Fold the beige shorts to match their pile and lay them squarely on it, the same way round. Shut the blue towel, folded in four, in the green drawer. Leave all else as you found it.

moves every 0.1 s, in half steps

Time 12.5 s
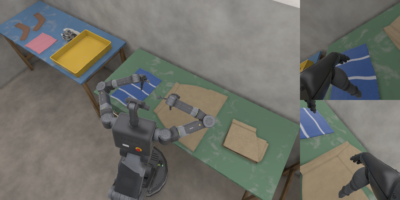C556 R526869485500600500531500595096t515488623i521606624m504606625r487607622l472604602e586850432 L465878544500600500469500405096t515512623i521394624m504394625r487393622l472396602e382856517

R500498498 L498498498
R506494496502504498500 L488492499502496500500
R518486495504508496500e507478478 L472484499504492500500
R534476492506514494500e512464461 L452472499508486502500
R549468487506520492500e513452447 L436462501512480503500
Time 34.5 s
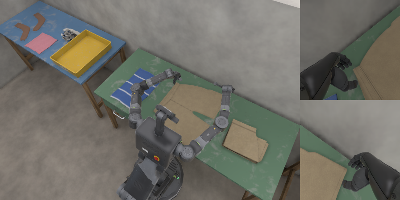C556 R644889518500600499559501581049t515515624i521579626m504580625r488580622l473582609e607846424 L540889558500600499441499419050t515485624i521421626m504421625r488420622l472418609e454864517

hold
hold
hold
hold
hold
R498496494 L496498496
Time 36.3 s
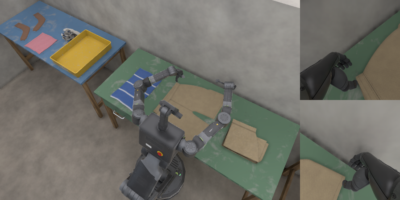C556 R649889526500600499559501581049t515515624i521579626m504580625r488580622l473582609e613846430 L546890566499600499441499419050t515485624i521421626m504421625r488420622l472418609e458864524

hold
R502504500
hold
hold
hold
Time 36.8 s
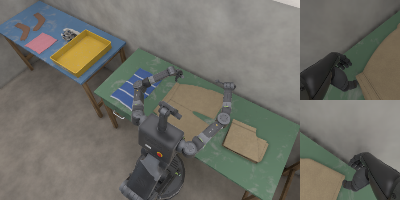C556 R649889525500600500559500581049t515515624i521579626m504580625r488580622l473582609e612846430 L545889565500600500441499419050t515485624i521421626m504421625r488420622l472418609e458864524

hold
hold
R498508498 L500508498
R498518498 L502518498
R500530500 L502530498
R500534500 L502532500
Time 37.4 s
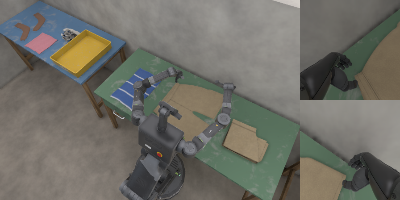C556 R649892525500600500559500581049t515515624i521579626m504580625r488580622l473582609e613848430 L546892564500600500441500419050t515485624i521421626m504421625r488420622l472418609e458866524

R498538500 L502536500
R498538500 L502538500
R500542498 L502540498
R500540500 L502540498
R498536498 L502536498
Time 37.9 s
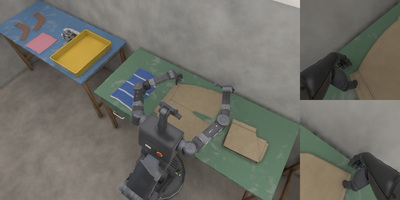C556 R649902526500600500559500581049t515515624i521579626m504580625r488580622l473582609e613853430 L546902565500600500441499419050t515485624i521421626m504421625r488420622l472418609e458870523

R498532498 L500532500
R498524498 L500526498
R500520498 L500520498
R498510498 L500510498
hold
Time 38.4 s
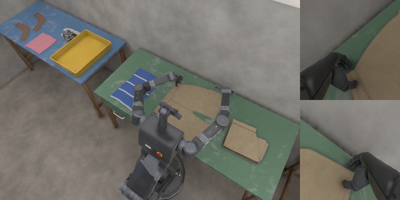C556 R649908526500600500558500581049t515515624i521579626m504580625r488580622l473582609e612856430 L547907565500600500441500419050t515485624i521421626m504421625r488420622l472418609e458873522

hold
R500500500t500499500 Lt500501500
L498502498
hold
hold
R498500496500500502500t500505500i500495500m500495500r500495500l500495500 Lt500495500i500505500m500505500r500505500l500504500
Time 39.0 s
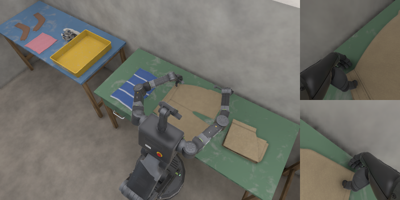C556 R649908526500600500559500581050t515514624i521579626m504580625r488580622l473582609e612856430 L547907565500600499441499419050t515485624i521421626m504421625r488420622l472418609e458873522

R496500494498500502500 L496502496498500502500
R496500494496500502500i500494500m500495500r500495500l500495500 L494502494496500504500i500506500m500505500r500505500l500504500
R496500494496500502500t500504500i500494500m500495500r500495500l500495500 L494502494t500496500i500506500m500505500r500505500l500504500
R496500494t500504500i500494500m500495500r500495500l500495500 L494500494498500502500t500496500i500506500m500505500r500505500l500504500
R494500494t500504500i500494500m500495500r500495500l500495500 L494502492t500496500i500506500m500505500r500505500l500504500
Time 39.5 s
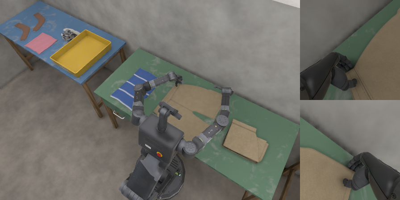C556 R648908524498600497559503581036t515520624i521571626m504572625r488572622l473574609e612856430 L546907564498600497441497419037t515480624i521429626m504429625r488428622l472425609e458873522

R494500494t500504500i500493500m500495500r500495500l500495500 L494502492t500496500i500507500m500505500r500505500l500504500
R494500492t500504500i500493500m500495500r500495500l500495500 L494502492t500496500i500506500m500505500r500505500l500505500
R496500492t500504500i500493500m500495500r500495500l500495500 L494502494t500496500i500507500m500505500r500505500l500505500
R496500492t500504500i500493500m500495500r500495500l500495500 L494502494t500496500i500507499m500505500r500505500l500505500
R496500494t500504500i500493499m500495500r500495500l500495500 L494502492t500496500i500508499m500505500r500505500l500505500
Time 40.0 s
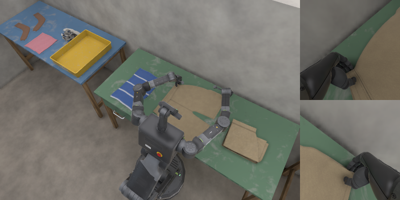C556 R647908523498600497559503581024t515525624i521563626m504565625r488566622l472567609e614856428 L545907563498600497441497419025t515475624i521436626m504435626r488435622l472431609e457873522

R494500492t500505500i500492499m500495500r500495500l500495500 L492502492t500495500i500508499m500506500r500505500l500506500
R494500492t499505500i500492499m500494500r500495500l500495500 L492502492t500495500m500506500r500505500l500506500
R496500492t499505500m500494500r500495500l500495500 L492500494t500496500i500506500m500506500r500505500l500506500
R496500494t499505500i500495500m500494500r500495500l500495500 L494502494t500496500i500506500m500506500r500505500l500506500
R496500494t499505500i500495500m500494500r500494500l500495500 L494502494t500495500i500507499m500506499r500505500l500506500
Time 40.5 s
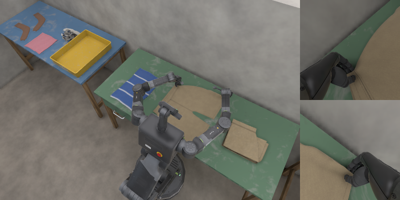C556 R646908522498600497558503581008t516532625i521554625m504556626r488558622l472560609e615856426 L544907561498600497441497419011t515469624i521443626m504443626r488442622l472440610e455873522

Rt499505500i500494500m500494500r500494500l500495500e502492496 L494502496t500495500i500508499m500507499r500505500l500506500
R498500496t499506499i500493498m500494499r500494500l500495500 Lt500494500i500508498m500507499r500505500l501506500
Rt499508499m500493499r500494500l500495500 Lt500493500m500507499r500506500l501506500
Rt501518494i499490496m500495497l500495500 Lt501491498i499507498m500504498r500506500
Rt503534485i497482492m501491494 Lt503474490i498514494m501508496l500503499
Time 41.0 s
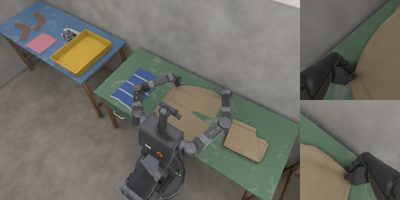C556 R645907521498600497559503581001t516534626i522550626m504550626r487548622l472551609e616855426 L544907561498600497441497419002t514466625i522449626m504450626r488451622l473450610e455873522

Rt505545475i496475487m501487492 Lt506461480i497523489m501512493
Rt505543476 Lt507457476i496525487m501513493
hold
hold
Lm501513493
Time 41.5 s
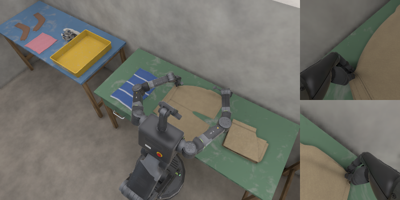C556 R645907521498600497559503581000t516537625i522549625m507549625r488547622l472549609e616855426 L544907561498600497441497419000t514464625i522450626m504451626r488454622l472451609e455873522

Li496525487
hold
R500496498 L498500498
R500486498 L496492498
R500472496502500498500 L496484498502500500500
R498458496 L496476498504500498500
R496444494504500498500 L496468496e492484504
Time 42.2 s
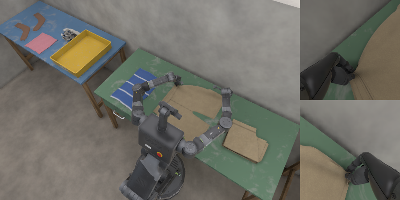C556 R645904521498600498559503581000t516537625i522549625m507549625r488547622l472549609e617853425 L543906560498600498441497419000t514464625i522450626m504451626r488454622l472451609e455872522

R492436492504500498500 L494462494504500496500
R491430485504500496500 L492460492
R489424481504500496500 L491458489504500496500
R483420475504500496500 L489454485504500496500
R479418471504500496500e516462467 L487454481504500496500
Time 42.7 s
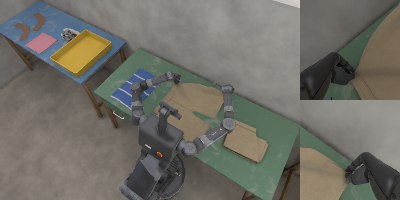C556 R644888519501600501559499581000t516537625i522549625m507549625r488547622l472549609e620845419 L542896559501600501441501419000t514464625i522450626m504451626r488454622l472451609e452869523

R474418465504498496500e516458459 L485452477504500496500
R472420460504498496500 L483454475504500496500
R468422454506500498500 L479454473506500496500
R465426450506500498500 L477458471
R461430444504500496500 L476460467504500496500
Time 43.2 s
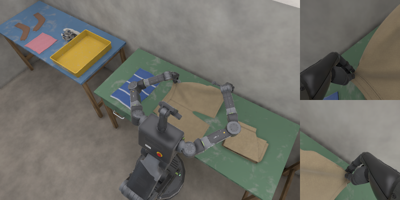C556 R637869510504600506558493581000t516537625i522549625m507549625r488547622l472549609e624837408 L538885554504600506441507419000t514464625i522450626m504451626r488454622l472451609e447865523

R457434442504500496500 L474462463504500496500
R455438438504500496500e509470450 L472464462506500496500
R451444433504500498500 L472466460506500496500
R450448429504500498500 L470472458504500496500
R448456427504500498500 L468478456504500498500
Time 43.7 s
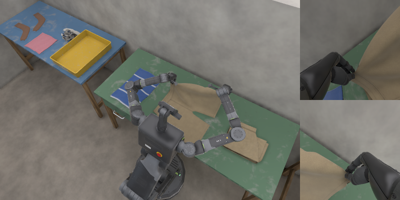C556 R625853493508599511558487580000t516537625i522549625m507549625r488547622l472549609e627831395 L531876544508599511442513420000t514464625i522450626m504451626r488454622l472451609e440863522

R448462429504500496500 L468478456504500498500
R450468429504500496500e503486450 L468480456504500496500
R452474431e500484454 L470484458504500496500
R453478435502500498500 L470488460e470490496
R457484442502498498500 L474490465502500498500
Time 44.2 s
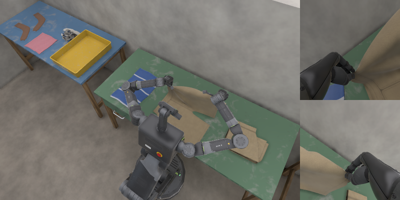C556 R614845477511598514558482580000t516537625i522549625m507549625r488547622l472549609e628828383 L524872534510598514442518420000t514464625i522450626m504451626r488454622l472451609e434861521

R461488446502498498500 L476492469502500498500
R464494452 L479494471502500498500
R472496460502500500500 L483498475502500498500
R478498469 L487500481
R483498475 L489500485502500500500
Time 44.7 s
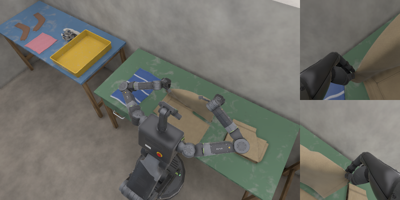C556 R606844467512598517557480580000t516537625i522549625m507549625r488547622l472549609e628828376 L520871528512598516443520420000t514464625i522450626m504451626r488454622l472451609e429860519

R489498483500500498500 L493498490
R494498492
hold
hold
hold
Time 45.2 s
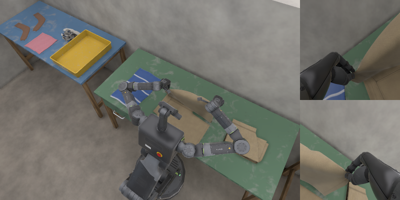C556 R604844464513598517557479579000t516537625i522549625m507549625r488547622l472549609e628828376 L519871526512598517443521421000t514464625i522450626m504451626r488454622l472451609e429860519

hold
hold
hold
hold
hold
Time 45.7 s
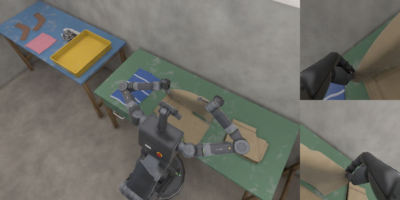C556 R604844464513598517557479579000t516537625i522549625m507549625r488547622l472549609e628828376 L519871526512598517443521421000t514464625i522450626m504451626r488454622l472451609e429860519

hold
hold
hold
hold
hold
hold
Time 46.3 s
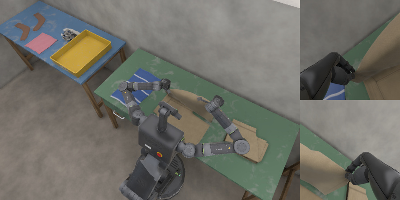C556 R604844464513598517557479579000t516537625i522549625m507549625r488547622l472549609e628828376 L519871526512598517443521421000t514464625i522450626m504451626r488454622l472451609e429860519

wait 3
R500498500 L500498500
L500498502 B499500500
R502498502 L502498502 B498500500
R502498504 L502500504 B497500500
R504498506 L504500504 B496500500
R506498506 L506500506 B495500500
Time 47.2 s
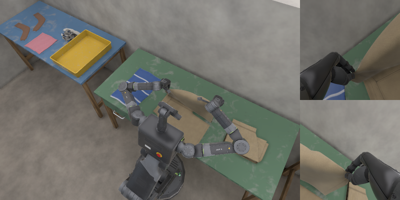C556 R604844465512598517557479579000t516537625i522549625m507549625r488547622l472549609e627828375 L519871526512598517443520421000t514464625i522450626m504451626r488454622l472451609e428860518

R506498506 L506498508 B494500500
R508498508 L507498510 B494500500
R507500510 L507498512 B493500500
R511500515 L509498513 B492500500
R511498515 L509498515 B491500500
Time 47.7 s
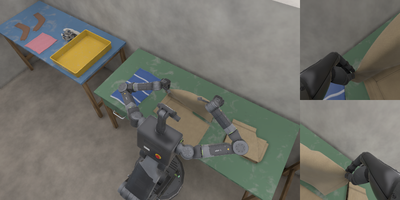C556 R605844465512598516557479580000t516537625i522549625m507549625r488547622l472549609e625828374 L519871526512598517443520421000t514464625i522450626m504451626r488454622l472451609e428860516

R511496515 L511498515 B490500500
R511498515 L513500517 B490501500
R513498517e500496504 L513500517 B489501500
R513498519 L513498519 B488500500
R515498521 L515498521 B487500500
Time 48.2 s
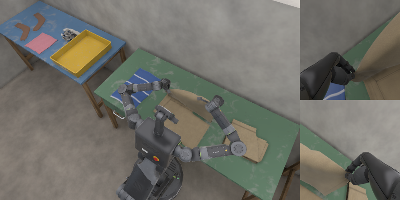C556 R604844465512598516557479580000t516537625i522549625m507549625r488547622l472549609e622828372 L519871527512598516443520421000t514464625i522450626m504451626r488454622l472451609e427861512

R517498519 L517498521 B487500500
R517498523 L517498523 B487500500
R517498525 L517498525 B486500500
R517498525 L517498523 B485500500
R519498523 L519498525 B484500499
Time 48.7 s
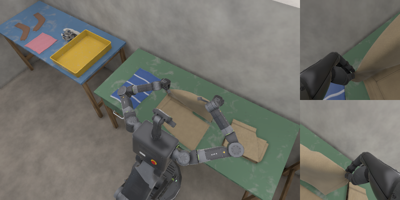C556 R604844465512598516557479580000t516537625i522549625m507549625r488547622l472549609e617828370 L519871527512598516443520421000t514464625i522450626m504451626r488454622l472451609e427861507

R519498523 L519498525 B484501499
R521498527 L521498527 B484501500
R521498529 L519500527 B484500501
R521498527 L521498527 B484500500
R523498527 L523498527 B483500499
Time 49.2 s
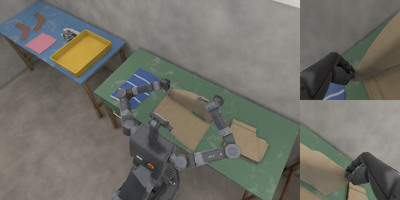C556 R604844465512598516557480580000t516537625i522549625m507549625r488547622l472549609e612829368 L519871526512598516443520421000t514464625i522450626m504451626r488454622l472451609e427862502

R521498527502500500500e497498514 L521496529 B483500500
R521498527e495494520 L521498529 B482500500
R523498529 L521498529 B482501500
R523496529 L521498527e518494503 B482501500
R521496529 L521498529 B483500500
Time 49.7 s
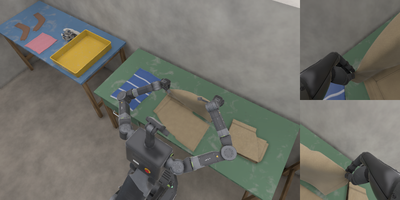C556 R605844464512598517557479579000t516537625i522549625m507549625r488547622l472549609e605828365 L519871526512598517443520421000t514464625i522450626m504451626r488454622l472451609e427862495

R523498529 L522500531 B482500500
R523500527 L523498529 B482500500
R521498529 L521496529 B482501500
R521496529 L521498529 B483501500
R521498529 L521500529 B483500500
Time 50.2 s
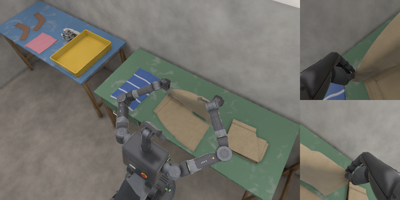C556 R604844465512598517557479579000t516537625i522549625m507549625r488547622l472549609e598828364 L519871526512598516443520421000t514464625i522450626m504451626r488454622l472451609e427861488

R521498527 L521498527 B483500500
R521498525 L521498525 B484500500
R519496525 L519496525 B484500499
R519498527 L519500527 B484500500
R519498525 L519498525 B485501500
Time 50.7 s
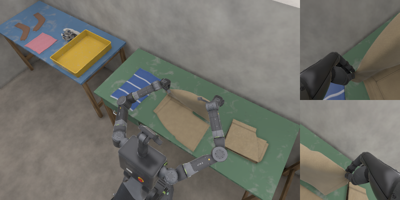C556 R605844465512598517557480579000t516537625i522549625m507549625r488547622l472549609e590829363 L519871526512598516442520421000t514464625i522450626m504451626r488454622l472451609e428860481

R519496525 L519498525 B485501500
R519498525 L517498525 B485500500
R517498523e489496523 L517498523 B486500500
R517498521e487494521 L517496521e520490499 B487500500
R517498521 L515500521 B487500500
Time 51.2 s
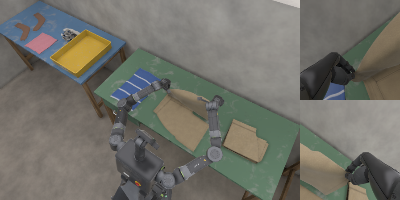C556 R605844465512598516557480579000t516537625i522549625m507549625r488547622l472549609e583828363 L519871527512598516442520421000t514464625i522450626m504451626r488454622l472451609e430859475

R513496519 L513496521 B488500500
R513498517 L513498517 B488500500
R513498517 L513498517 B489500500
R511498517 L513498515 B490500500
R511498515 L511496515 B491500499
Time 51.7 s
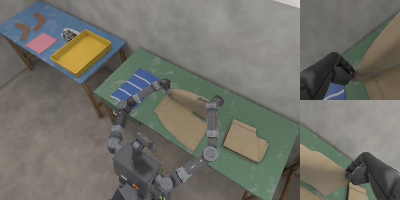C556 R605844465512598517557479579000t516537625i522549625m507549625r488547622l472549609e576828363 L519871526512598517442520421000t514464625i522450626m504451626r488454622l472451609e431857469

R511498513 L509498515 B491500500
R509498511 L507498512 B492501500
R505498510 L507498510 B493501500
R506498508 L506498508 B494500500
R506498508 L506498506 B495500500
